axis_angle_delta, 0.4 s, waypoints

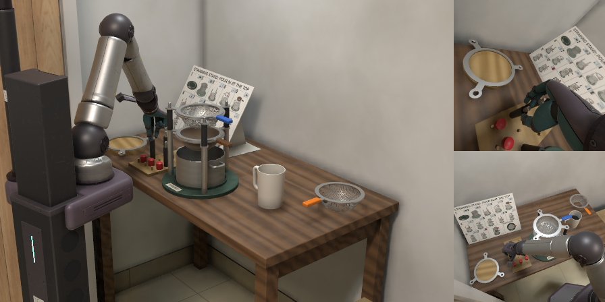R 573 229 103, 0 0 -100, 91 41 0, 22, tips 15 29 124, 24 65 125, 6 67 125, -10 40 66, -22 40 59. Base. Camera -1103 -1334 937, 75 55 -36, 59 -81 1

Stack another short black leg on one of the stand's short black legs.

position: 0.1 -0.1 -2.0; rotation: 0.14 -0.98 -0.15 0.1; gripper: 2.5; thumb: 0.0 -0.1 0.1; index: 0.0 0.1 0.0; middle: 0.0 0.0 0.1; ring: 0.0 0.0 0.0; little: 0.0 0.0 0.0
base: 0.0 0.0 0.0
